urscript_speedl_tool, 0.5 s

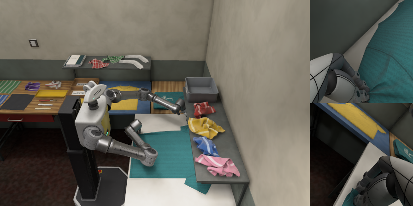R -159 1468 1487, 0 100 0, 1 0 100, 0, tips 17 39 135, 24 55 135, 9 56 136, -11 52 132. L 323 1468 1607, 0 100 0, -96 0 27, 0, tips 17 -42 135, 24 -53 135, 6 -54 135, -11 -52 132. Base. Camera 1485, 0 61 80, 100 0 0

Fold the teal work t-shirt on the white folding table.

speedl(in_tool([-0.001, -0.007, -0.030, -0.08, 0.00, 0.00]), a=5) # right
rq_move(255) # right
set_thumb([0.000, 0.000, 0.000]) # right
set_index([0.000, 0.000, 0.000]) # right
set_middle([0.000, 0.000, 0.000]) # right
set_ring([0.000, 0.000, 0.000]) # right
speedl(in_tool([0.018, -0.005, -0.032, 0.20, 0.00, 0.02]), a=5) # left
rq_move(254) # left
set_thumb([0.001, -0.007, -0.005]) # left
set_index([-0.001, 0.004, -0.002]) # left
set_middle([0.000, 0.002, -0.001]) # left
set_ring([0.000, 0.000, 0.000]) # left
set_base([0.000, 0.000, 0.000])
